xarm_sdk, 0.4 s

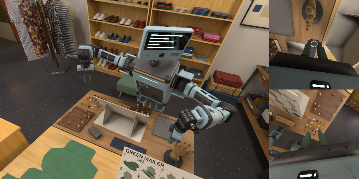R 429 -389 1119, 0 0 -100, 76 -65 0, 26. L 479 328 1020, 2 -11 -99, 99 13 0, 22. Base. Camera 998 307 1703, -71 -36 -60, -51 85 10
right.set_servo_cartesian([429.4, -389.0, 1119.4, -180.0, 0.0, 49.2])
right.set_gripper_position(202)
left.set_servo_cartesian([478.6, 328.4, 1020.5, 179.8, 6.3, 97.3])
left.set_gripper_position(172)
base.move(0.0, 0.0, 0.0)

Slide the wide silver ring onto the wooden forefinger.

right.set_servo_cartesian([429.3, -388.8, 1119.3, -180.0, 0.1, 49.2])
left.set_servo_cartesian([444.2, 412.4, 1054.1, 179.5, 8.2, 96.3])
left.set_gripper_position(2)
base.move(0.0, -0.2, 0.0)
